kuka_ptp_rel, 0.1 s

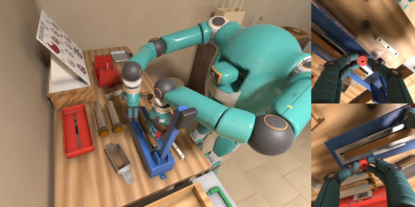R joints 80 29 -54 73 -110 98 163, 541 -71 96, 0 0 -100, 33 94 0, 15, tips 0 -16 145, 12 16 146, -12 16 146. L joints 89 40 -76 92 -95 84 -160, 476 64 96, 1 0 -100, -64 77 0, 15, tips 0 17 145, 12 -17 146, -12 -14 146. Torso joints 474. Base. Camera 696 432 654, -34 -66 -67, -91 41 7

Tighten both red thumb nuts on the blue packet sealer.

R: PTP_REL {A1 0.21, A2 0.00, A3 0.07, A4 -0.07, A5 0.12, A6 0.16, A7 -0.01}
R: GRIP(1.1)
R: SET_thumb({thumb_x 0.0, thumb_y -10.0, thumb_z 5.0})
R: SET_index({index_x 0.0, index_y 8.0, index_z 3.0})
R: SET_middle({middle_x 0.0, middle_y 7.0, middle_z 3.0})
L: PTP_REL {A1 0.16, A2 0.10, A3 0.11, A4 0.30, A5 0.15, A6 0.18, A7 0.23}
L: GRIP(1.4)
L: SET_thumb({thumb_x 0.0, thumb_y 10.0, thumb_z 5.0})
L: SET_index({index_x 0.0, index_y -9.0, index_z 4.0})
L: SET_middle({middle_x 0.0, middle_y -8.0, middle_z 4.0})
